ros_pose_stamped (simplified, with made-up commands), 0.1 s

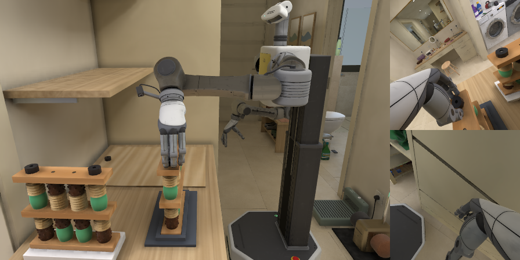R 222 -246 792, -38 0 -93, 93 2 -38, 104, tips 9 -10 133, 25 112 135, 7 113 135, -11 113 131. L 527 734 1117, 0 0 -100, 16 -99 0, 32, tips 15 -27 134, 25 -75 135, 6 -75 136, -12 -75 132. Base. Camera 446 1361 1400, 2 -95 -31, -100 -2 -1
right_pose: {position: {x: 0.2220, y: -0.2459, z: 0.7924}, orientation: {x: -0.688, y: -0.700, z: 0.136, w: 0.135}}
right_gripper: {position: 0.1037}
right_thumb: {thumb_x: 0.0088, thumb_y: -0.0100, thumb_z: 0.1331}
right_index: {index_x: 0.0249, index_y: 0.1123, index_z: 0.1349}
right_middle: {middle_x: 0.0065, middle_y: 0.1127, middle_z: 0.1353}
right_ring: {ring_x: -0.0114, ring_y: 0.1131, ring_z: 0.1313}
left_pose: {position: {x: 0.5267, y: 0.7335, z: 1.1167}, orientation: {x: -0.997, y: -0.081, z: -0.001, w: 0.001}}
left_gripper: {position: 0.0320}
left_thumb: {thumb_x: 0.0146, thumb_y: -0.0266, thumb_z: 0.1339}
left_index: {index_x: 0.0252, index_y: -0.0745, index_z: 0.1351}
left_middle: {middle_x: 0.0063, middle_y: -0.0751, middle_z: 0.1356}
left_ring: {ring_x: -0.0117, ring_y: -0.0753, ring_z: 0.1315}
base: {forward: 0.0000, left: 0.0000, turn_left: 0.000}

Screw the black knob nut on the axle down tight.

right_pose: {position: {x: 0.2225, y: -0.2459, z: 0.7922}, orientation: {x: -0.688, y: -0.700, z: 0.136, w: 0.135}}
right_index: {index_x: 0.0249, index_y: 0.1122, index_z: 0.1349}
right_middle: {middle_x: 0.0065, middle_y: 0.1127, middle_z: 0.1354}
right_ring: {ring_x: -0.0114, ring_y: 0.1130, ring_z: 0.1314}
left_pose: {position: {x: 0.5268, y: 0.7331, z: 1.1162}, orientation: {x: -0.999, y: -0.055, z: -0.001, w: 0.001}}
left_gripper: {position: 0.0291}
left_thumb: {thumb_x: 0.0152, thumb_y: -0.0286, thumb_z: 0.1339}
left_index: {index_x: 0.0252, index_y: -0.0730, index_z: 0.1351}
left_middle: {middle_x: 0.0063, middle_y: -0.0716, middle_z: 0.1346}
left_ring: {ring_x: -0.0117, ring_y: -0.0718, ring_z: 0.1315}
base: {forward: -0.0001, left: 0.0001, turn_left: 0.000}
